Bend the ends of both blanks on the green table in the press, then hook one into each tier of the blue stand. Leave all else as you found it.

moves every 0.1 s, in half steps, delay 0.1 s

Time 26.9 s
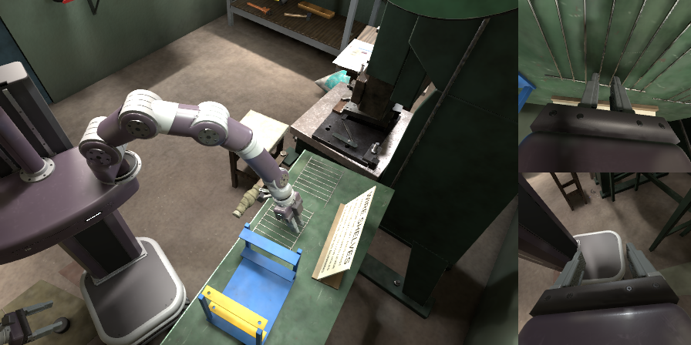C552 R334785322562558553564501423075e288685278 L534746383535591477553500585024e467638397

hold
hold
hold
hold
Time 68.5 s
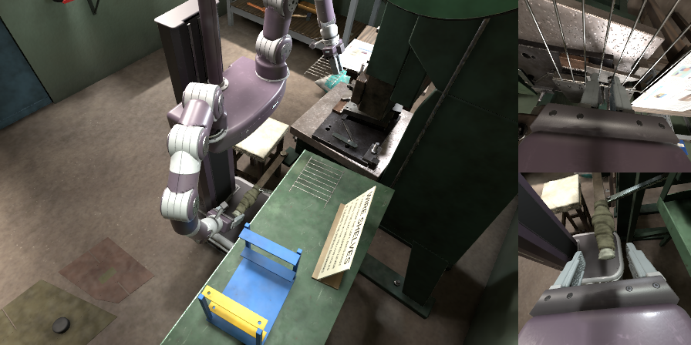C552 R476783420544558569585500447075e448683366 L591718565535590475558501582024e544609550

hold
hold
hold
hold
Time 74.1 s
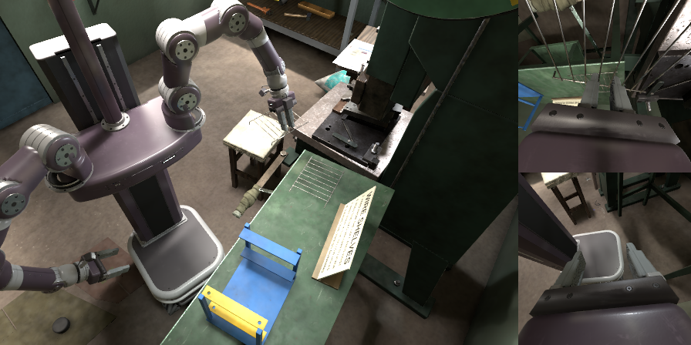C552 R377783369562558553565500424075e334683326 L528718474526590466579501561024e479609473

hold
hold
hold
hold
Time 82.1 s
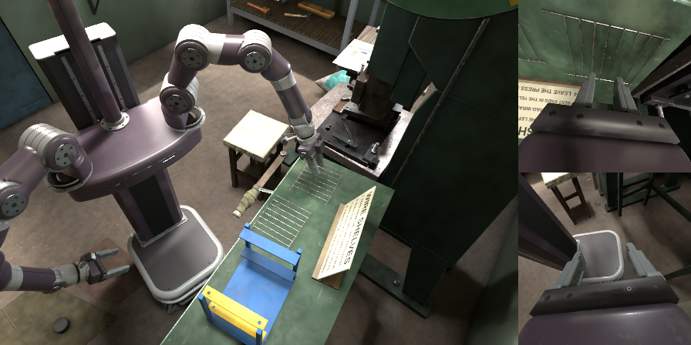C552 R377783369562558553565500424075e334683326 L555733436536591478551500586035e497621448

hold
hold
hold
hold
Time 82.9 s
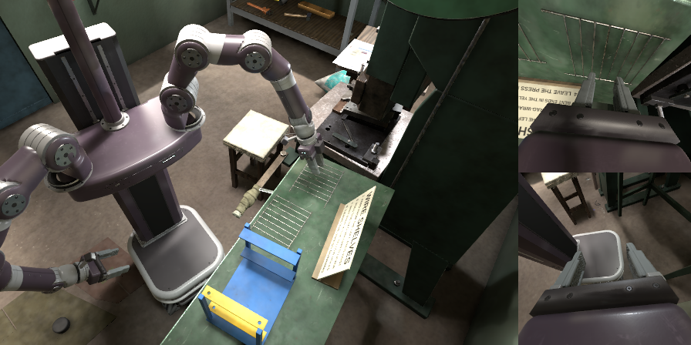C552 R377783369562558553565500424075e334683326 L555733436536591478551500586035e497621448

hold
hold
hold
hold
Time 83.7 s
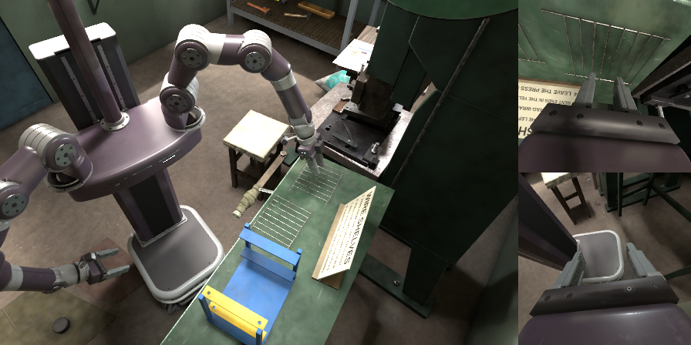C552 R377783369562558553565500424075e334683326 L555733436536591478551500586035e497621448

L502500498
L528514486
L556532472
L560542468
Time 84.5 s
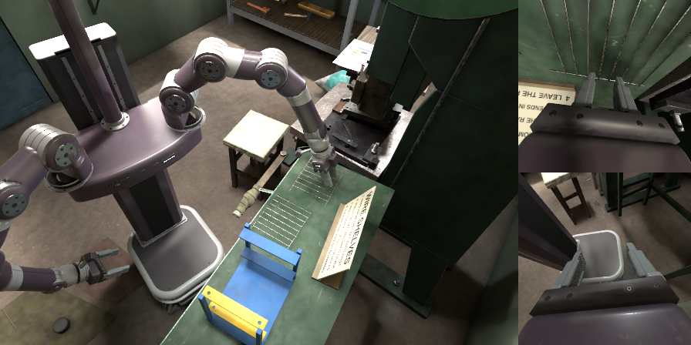C552 R377783369562558553565500424075e334683326 L568744429536591479551500586035e509634444

L498510500
hold
hold
hold
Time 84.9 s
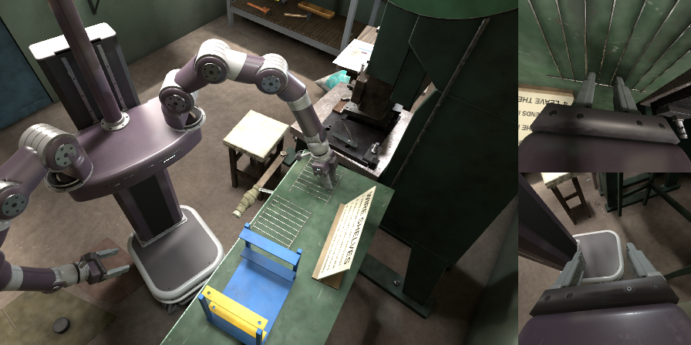C552 R377783369562558553565500424075e334683326 L569746429536591478551500586035e509636444

L498498502500500500465
hold
hold
L498498500
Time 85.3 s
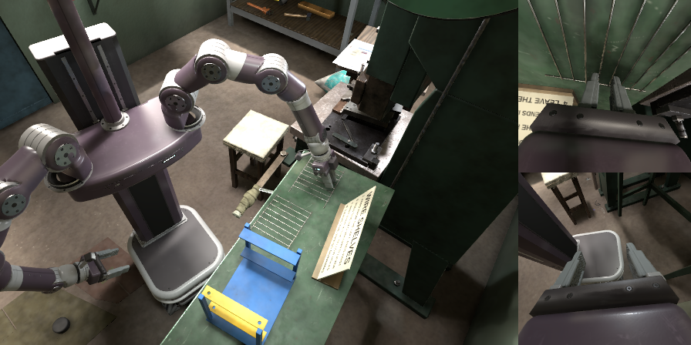C552 R377783369562558553565500424075e334683326 L569746429536591478551500586024e509636444

hold
hold
hold
L498478500
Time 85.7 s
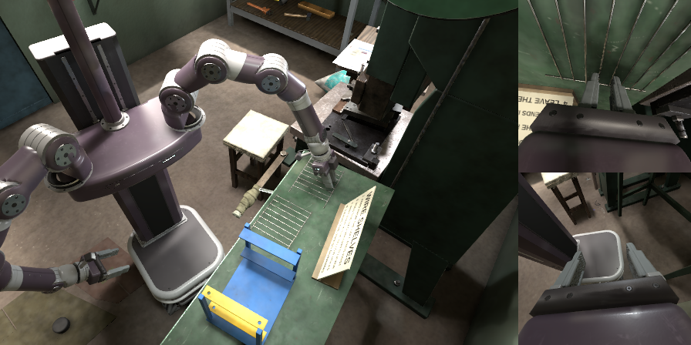C552 R377783369562558553565500424075e334683326 L569746429536591478551500586024e509636444

L496458502
L492448506
L486448512
L478446524
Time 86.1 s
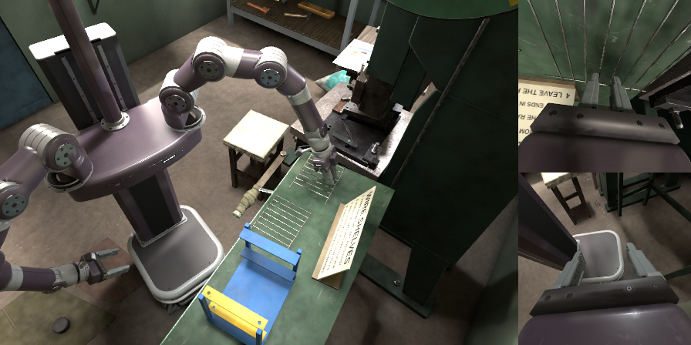C552 R377783369562558553565500424075e334683326 L568738430537591478551500586024e507627445

L466444538
Re500500498 L450452554500508500500e468448536
L437460565500516500500
L433468571502520502500
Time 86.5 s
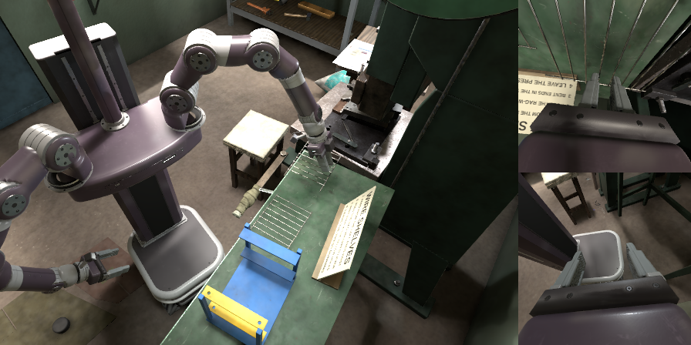C552 R377783369562558554565500424075e334683325 L562729437537590478552500585024e501619450

L431470573502522502500
L429474573500522502500
L429478573500520502500
L429482575502520500500
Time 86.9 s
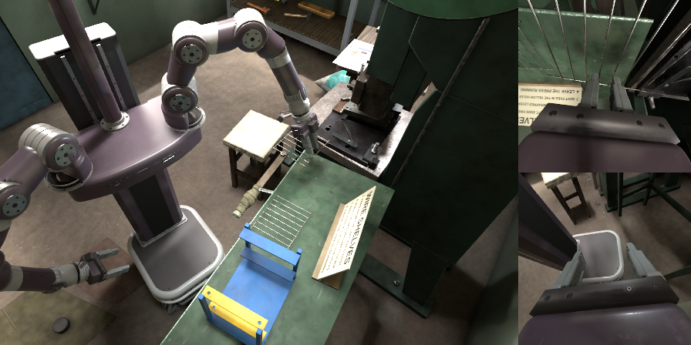C552 R377783369562558553565500424075e334683325 L546722454532590472566500575024e490610463

L429486575502522500500
L427488575500522502500
L431490571500520502500
L456496546502514502500
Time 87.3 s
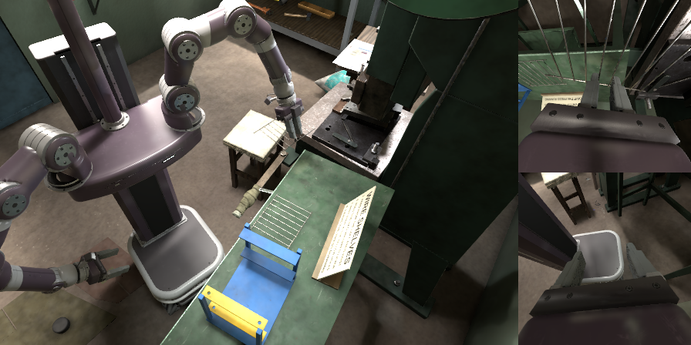C552 R377783369562558553565500424075e334683325 L532719469528590467576500564024e482607473

L482498518
hold
hold
hold
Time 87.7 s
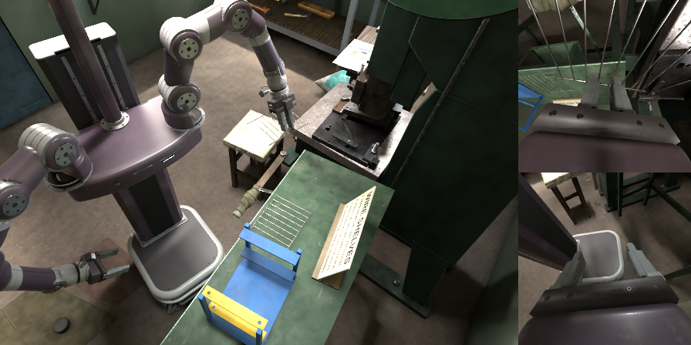C552 R377783369562558553565500424075e334683325 L528718473526591467579500561024e482607474

hold
hold
hold
B501505502
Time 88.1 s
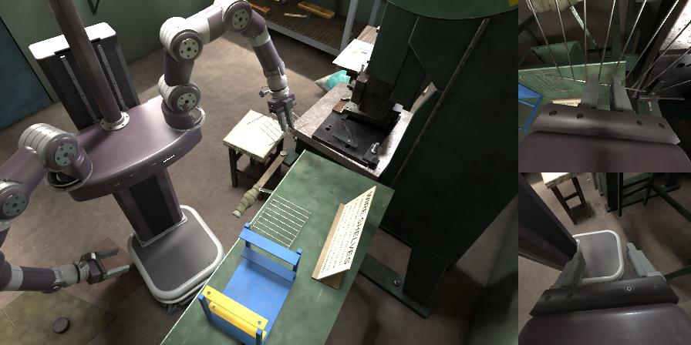C552 R377783369562558553565500424075e334683325 L528718473526591467579500561024e482607474

B503514506
B506525511
B508535516
B510544520
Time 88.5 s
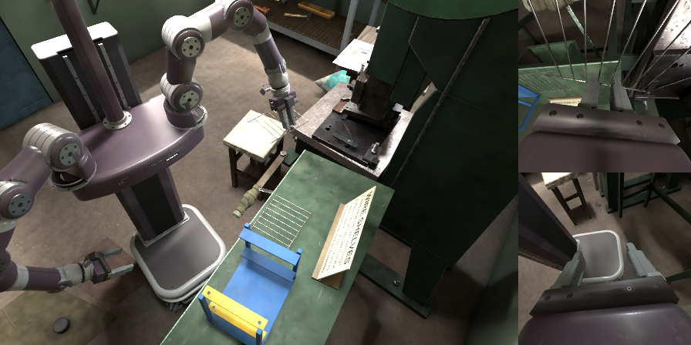C552 R384784371561557555567500426075e346683328 L533718479527591467578499563024e489607481

B511552523
B512558526
B513562529
B514565531
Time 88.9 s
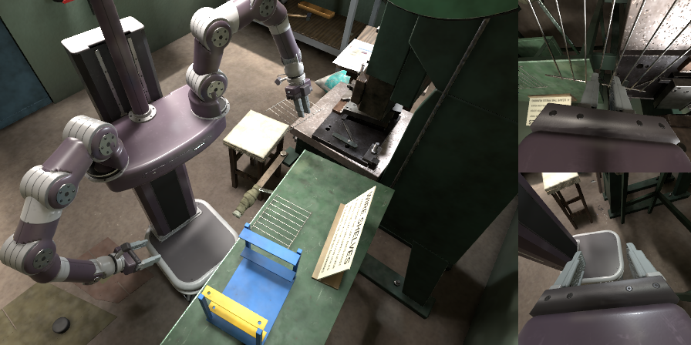C552 R410783381557557559572500431075e376683335 L550718499529591469573500568024e507607499

B514568531
B514568531
B514567531
B514563530
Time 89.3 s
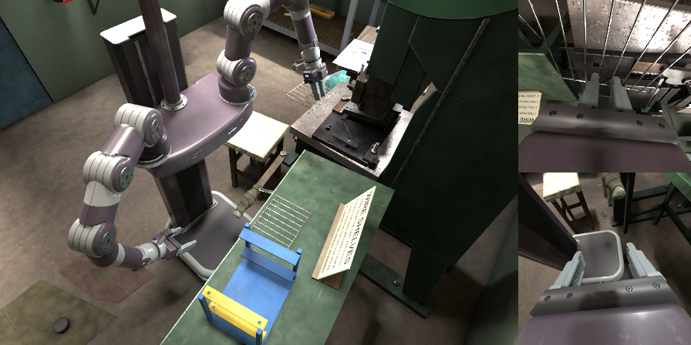C552 R440783396551558564578500438075e411683347 L570718527531591472566500575024e526607522

B513558527
B511552524
B509545520
B508536516
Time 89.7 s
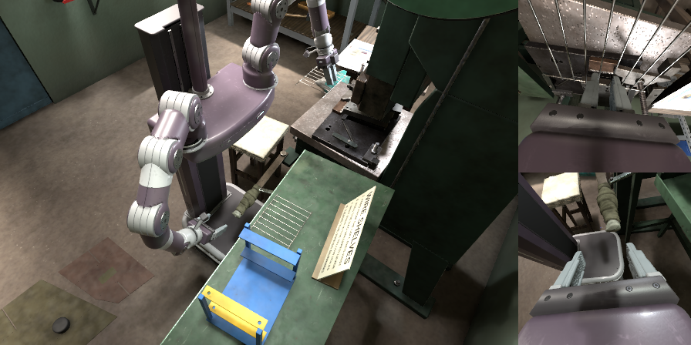C552 R465783411545558568583500444075e437683359 L584719552533591474560500580024e540607542

B506526512
B504516508
hold
hold
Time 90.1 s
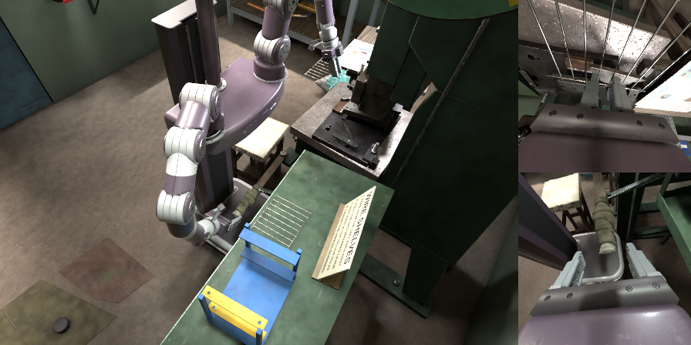C552 R475783418543558569585500447075e446683364 L589719562534591475558500582024e544607549

B500500500
hold
hold
L506500508
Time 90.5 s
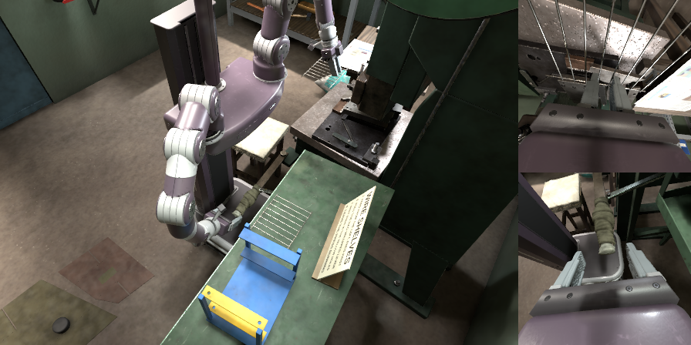C552 R474783418544558569585500447075e446683364 L589718562534591476558500582024e544607549

L532498533499496497500
L560498563497490495500
L574498578496490492500
L579498584496488492500
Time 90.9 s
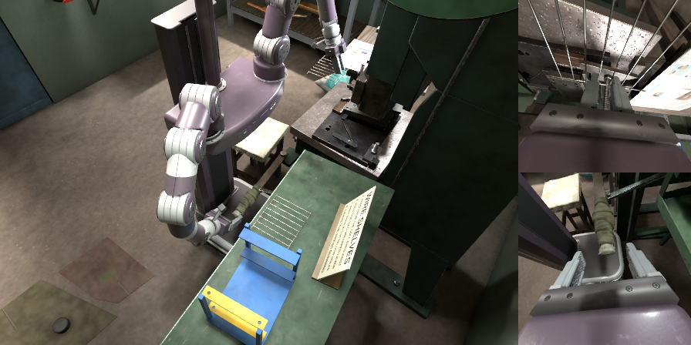C552 R474783418544557569585500447075e446683364 L595718569536590476555500583024e547610553

L579498583496488492500
L578496579497488491500
L582496566499488491500
L590498547498488493500
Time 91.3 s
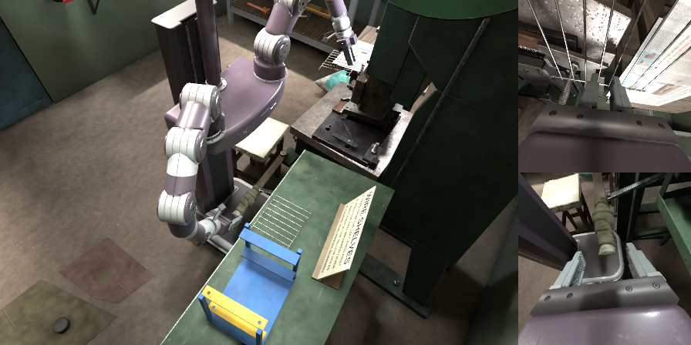C552 R475783418544558569585500447075e446683364 L612718586542587475549501587024e554621562

L594498513498490493500
L593498483500490494500
L591498466500492494500
L589498459499492496500
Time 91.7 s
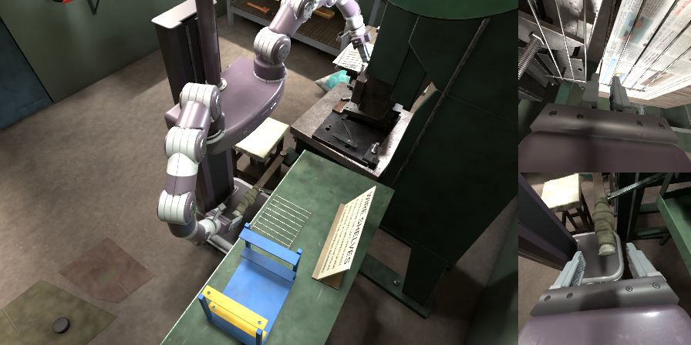C552 R475783418544558569585500447075e446683364 L634719589548585478542501591024e565632562

L589498457499492496500
L587498456499494496500
L582502453499494497500
L572506445500496500500
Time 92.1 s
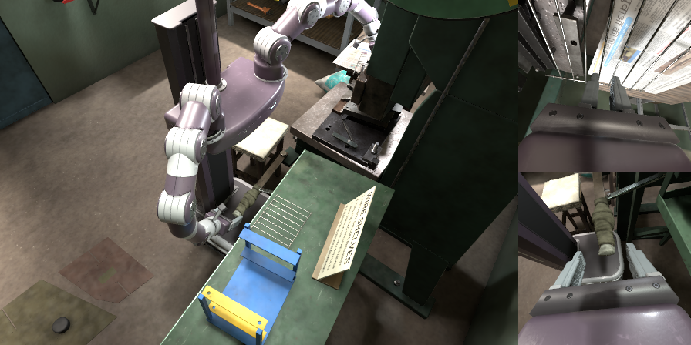C552 R475783418543558569585500447075e446683364 L652719580551584479538500593024e574639556

L542512434504498508500
L511520426507500513500
L491522422506504514500
L486522426505504516500
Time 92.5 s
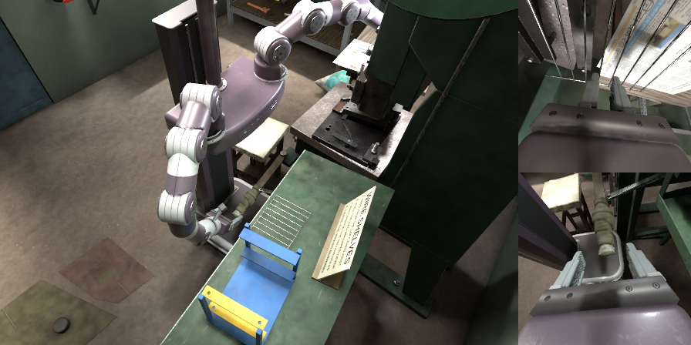C552 R475783418543558569585500447075e446683364 L659723566545587482536500593024e579639547

L489512455505502512500
hold
hold
hold
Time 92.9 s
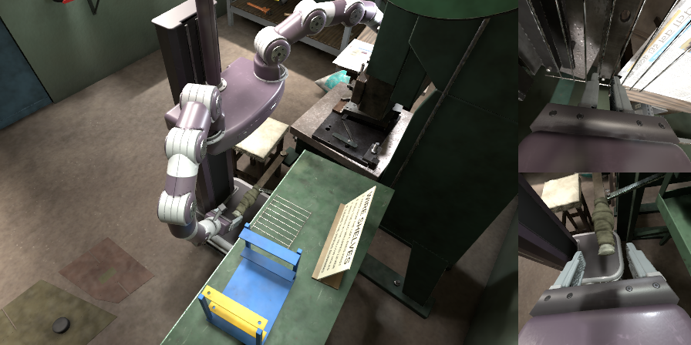C552 R475783418543558569585500447075e446683364 L658726558539591484538500593024e581638544

hold
hold
L495512484
L491526470
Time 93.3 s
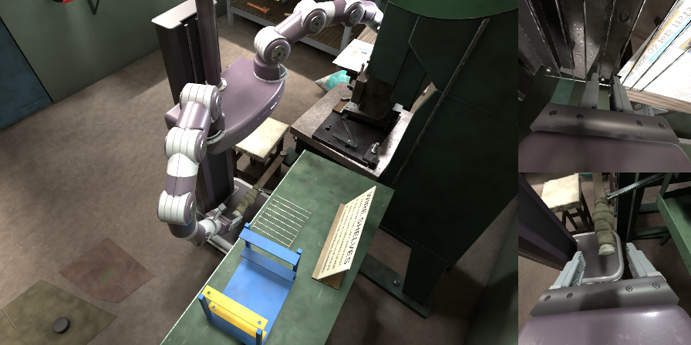C552 R475783418543558569585500447075e446683364 L658726558539591484538500593024e581638543

L488530465
L490524465
L489516474498500499500
L493508481
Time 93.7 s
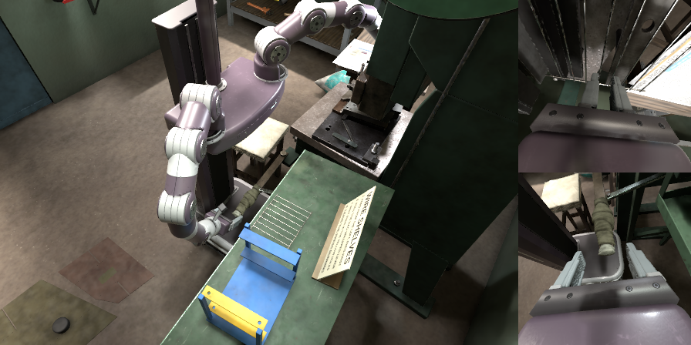C552 R475783418543558569585500447075e446683364 L656733551539591484538500593024e581638540

L494500486
L493500487
L496500492
hold
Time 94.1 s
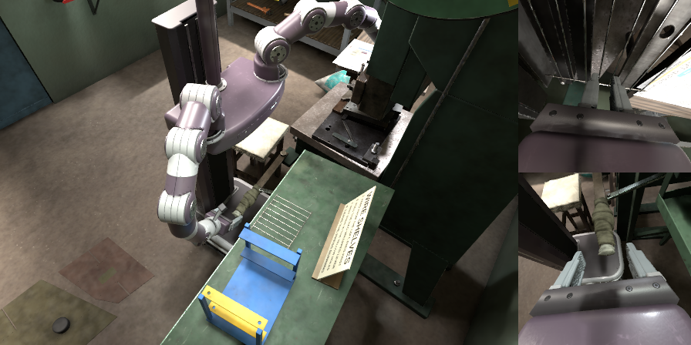C552 R475783418543558569585500447075e447683364 L655733548540590483538500592024e581638539

hold
hold
hold
L495500496500500500511
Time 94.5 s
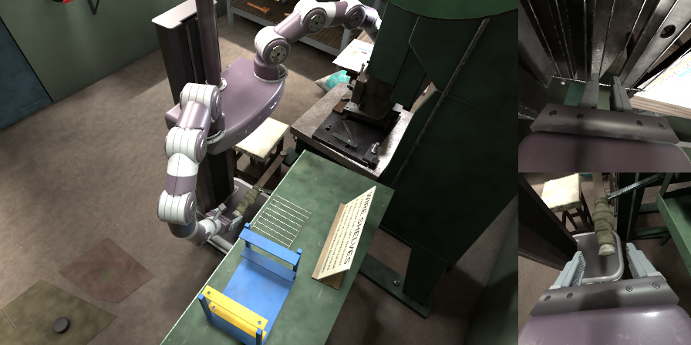C552 R475783418543558569585500447075e446683364 L655733548539590483538501592024e581638539

hold
L498496499
hold
R501502504 L499492502
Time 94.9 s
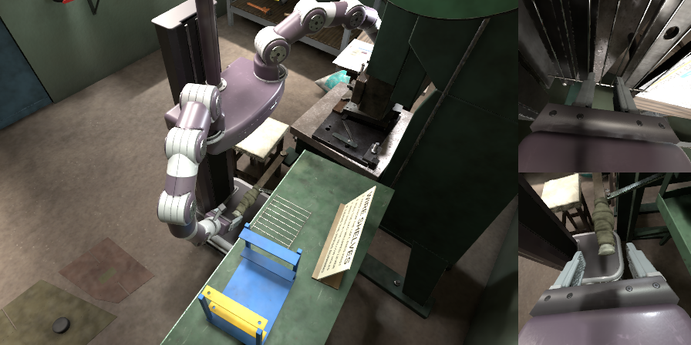C552 R475783418544558569585500447075e446683364 L655734547539590483538501592035e581638539

R512514523 L499468504
R521528538 L497444510
R526534544 L490428531
R525534546 L485426554
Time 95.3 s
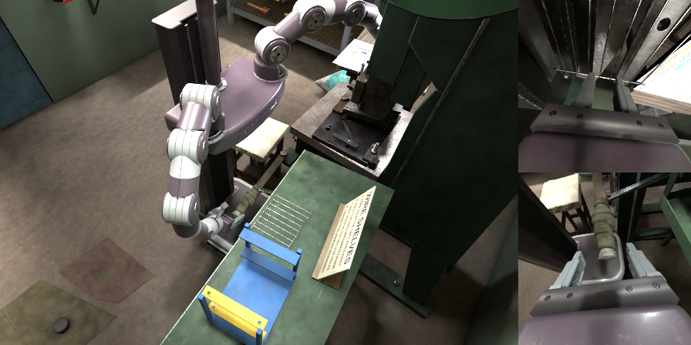C552 R478788423543557570585500447075e451689366 L655726549540590483538500592035e579631540

R527532548 L483424568
R527532546 L483432566
R526532544 L489458541
R523530539
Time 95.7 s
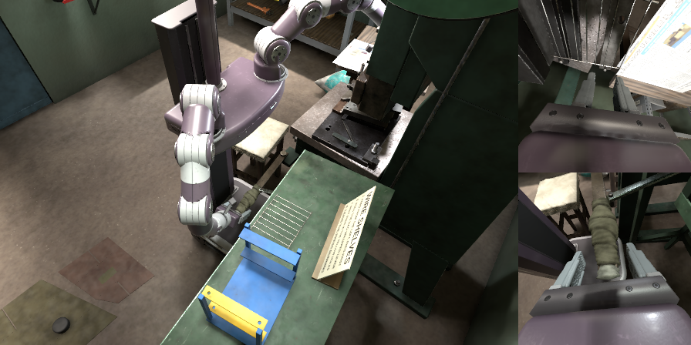C552 R484795433543557570585500447075e460698372 L652711562540590483538501592035e575625545

R514518523 L498498499
hold
R498500499
R498498499500502500500
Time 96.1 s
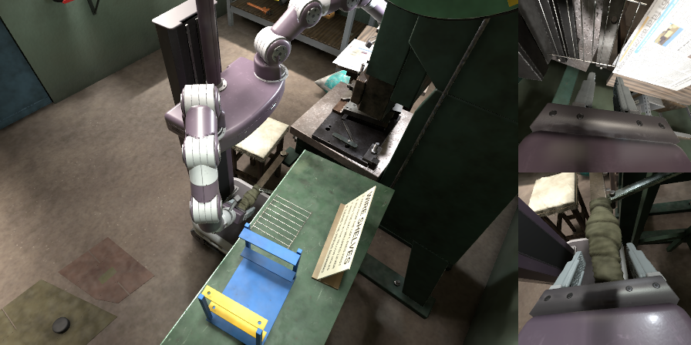C552 R487798437543558569585500447075e462700374 L652711563539590483538501592035e575625545

hold
hold
R498500499500500500460
R498500499500500500460
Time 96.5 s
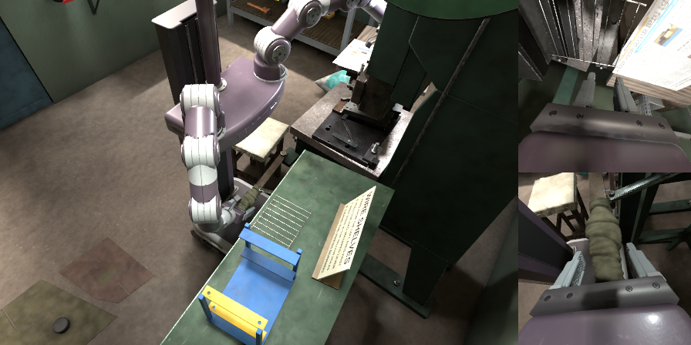C552 R487798437544558569584500446074e462700374 L652711563539590483538501592035e575625545

R498500499500500500460
R498496508501498498490
R498496508503500499490
R487496515503502499490
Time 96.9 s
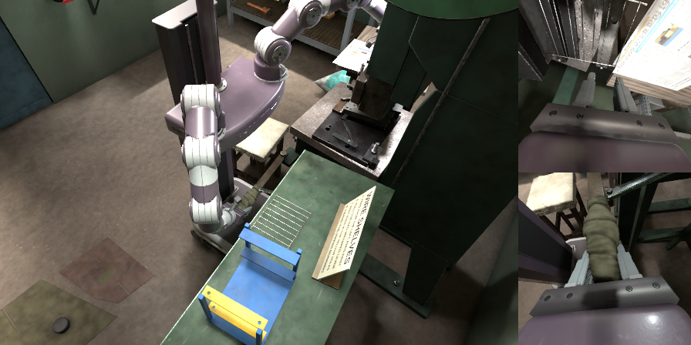C552 R487799436544558569584500446043e463700374 L652711562539590483538501592035e575625545

R471494526503506499500
R456494539503508499500
R447494548503508499500
R448494553503504499500
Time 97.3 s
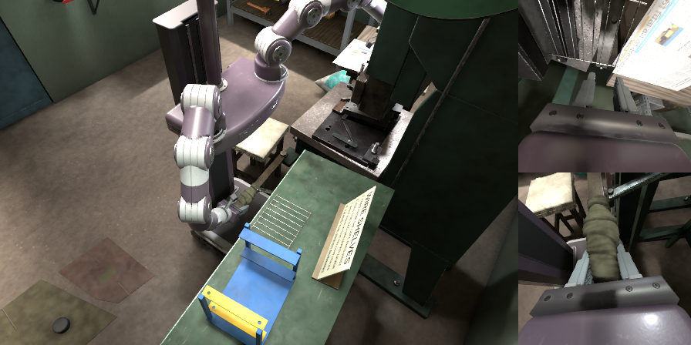C552 R481799440549558565580500440043e442702378 L652711562539590483538501592035e575625545

R453494550503500499500
R468494540501496498500
hold
R506494506503486497500
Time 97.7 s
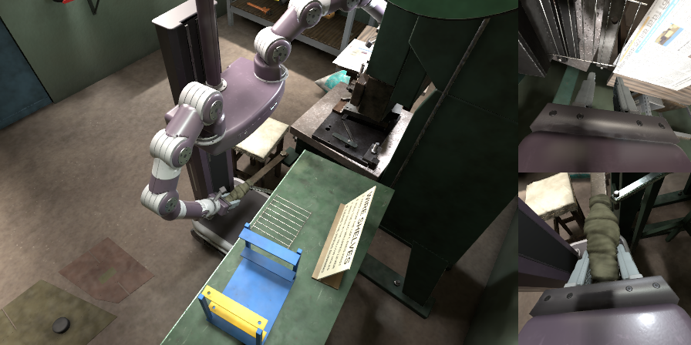C552 R473799446553559561575500434044e425703385 L652711562539590483538501592035e575625545

R527494488503480497500
R539494477503478497500
R546494473504480499500
R543494478503484499500 L497498501500500500500
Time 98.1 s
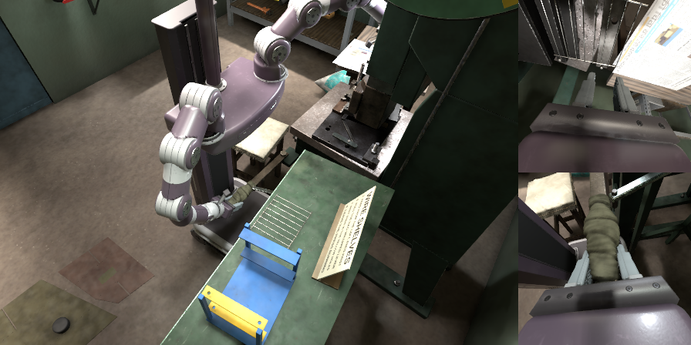C552 R480799441548558565581500441043e450702376 L652711562539590483538501592035e575625545

R535494484502490501532 L497498503
R518494495503496499500
R505494504
R500494508501500498500
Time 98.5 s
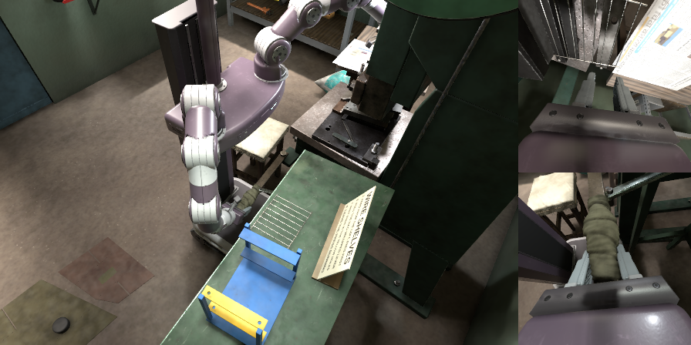C552 R487799436543558569585500447043e462700374 L652711563539590483538500592035e575625545

hold
hold
R501500498
hold
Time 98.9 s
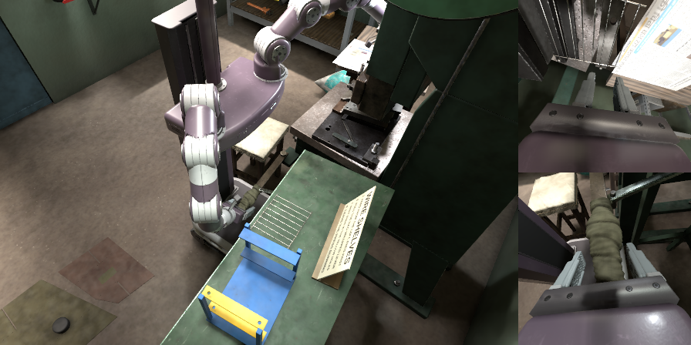C552 R487798438543558569585500447075e463700374 L652711563539590483538501592035e575625545

hold
hold
hold
hold
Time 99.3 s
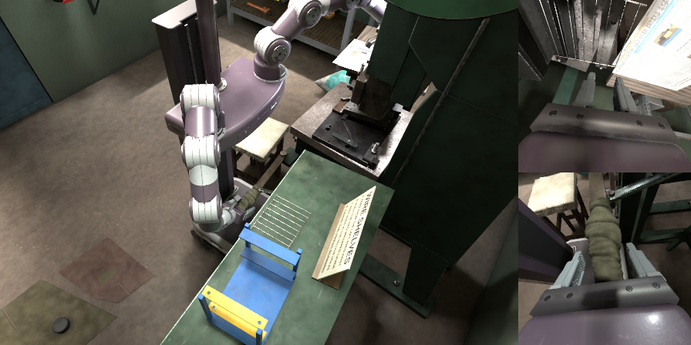C552 R487798437544558569585500447075e463700374 L652711563539590483538501592035e575625545

R496500499
hold
hold
hold
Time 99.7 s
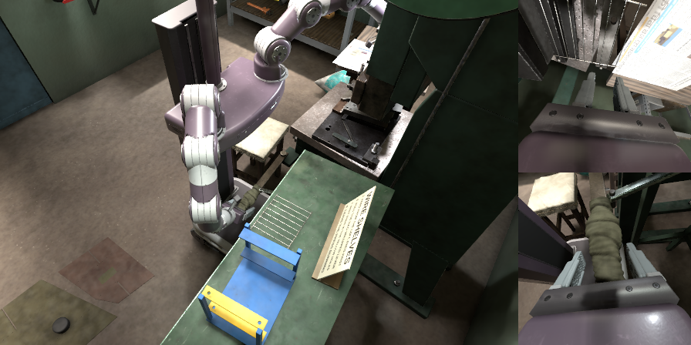C552 R487798437544558569585500447075e462700374 L652711563539590483538501592035e575625545

hold
hold
hold
hold
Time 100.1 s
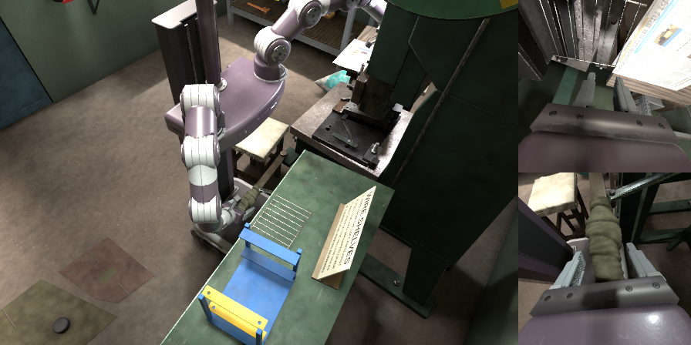C552 R487798437544558569585500447075e462700374 L652711563539590483538501592035e575625545

hold
hold
hold
hold
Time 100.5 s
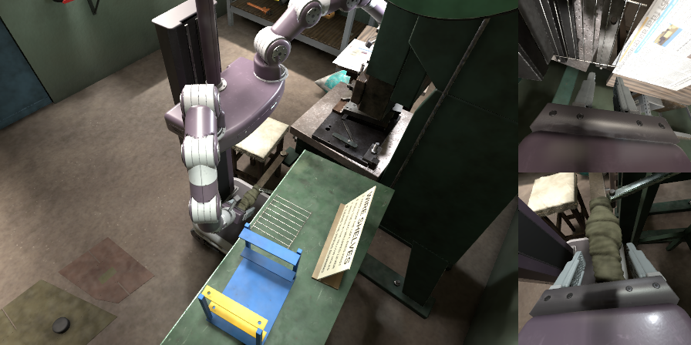C552 R487798437544558569585500447075e462700374 L652711563539590483538501592035e575625545

hold
hold
hold
hold
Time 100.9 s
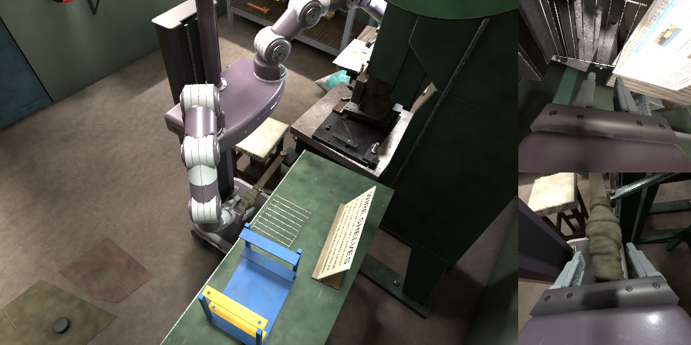C552 R487798437544558569585500447075e462700374 L652711563539590483538501592035e575625545

hold
hold
R486480477 L505524477
R473462454 L510550455
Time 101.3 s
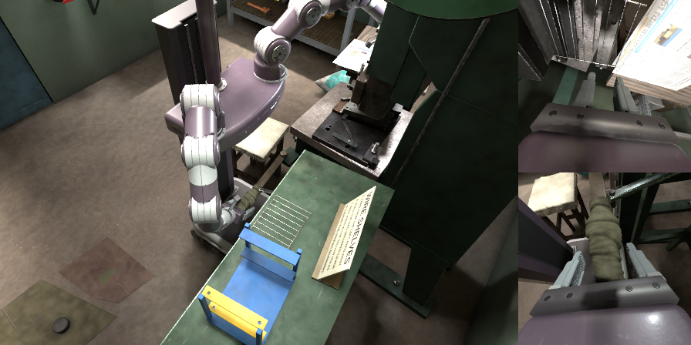C552 R486798437543558569585500447075e460699373 L652711563540590483538500593035e576626544

R466454443 L514562443
R466454443 L512560447502500501500
R465454445 L511554459
R468458450 L507548473
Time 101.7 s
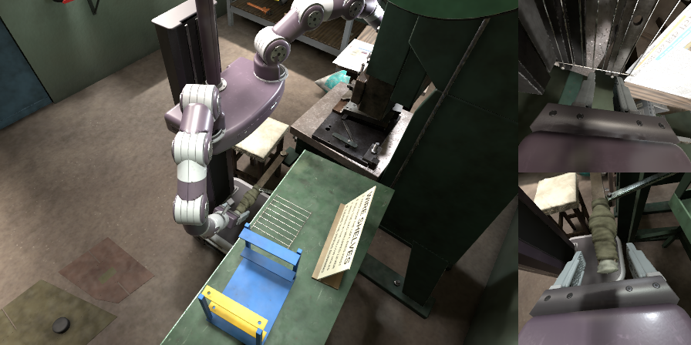C552 R480788425544558569584500446075e450688366 L655725551539591484538500592035e580633540

R479472468 L502538486
L499528496
L498518499
L497510501
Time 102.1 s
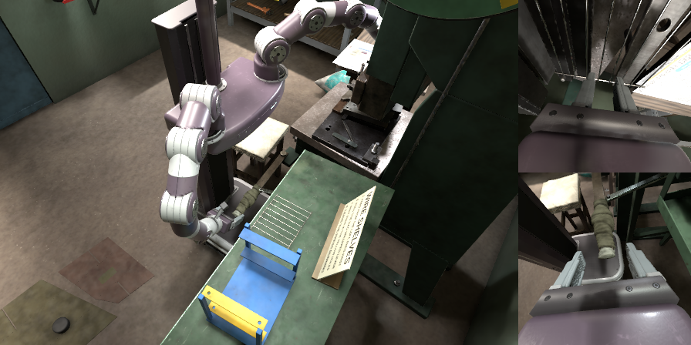C552 R476784420544558569584500447075e448684364 L656733549539591484538500592035e582638539

hold
hold
hold
L498498499500500500465
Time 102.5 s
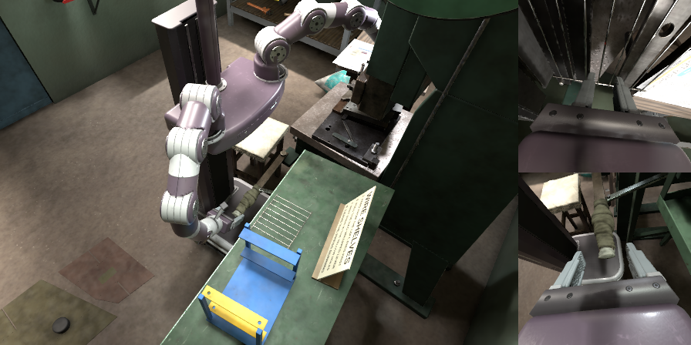C552 R476784420543558569585500447075e448684364 L656734549539591484538500592035e582639539

hold
hold
hold
hold
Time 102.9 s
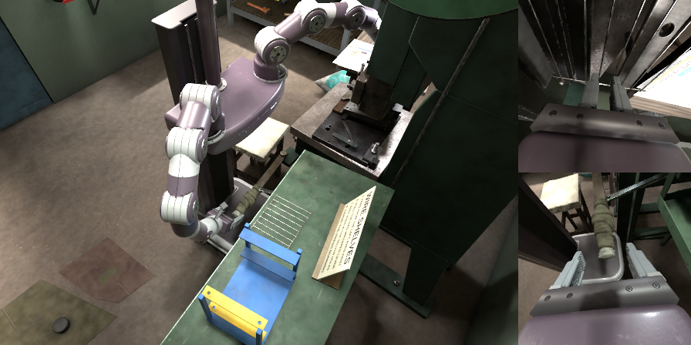C552 R476784420543558569585500447075e448684364 L656734549539591484538500592024e582639539

hold
hold
hold
hold
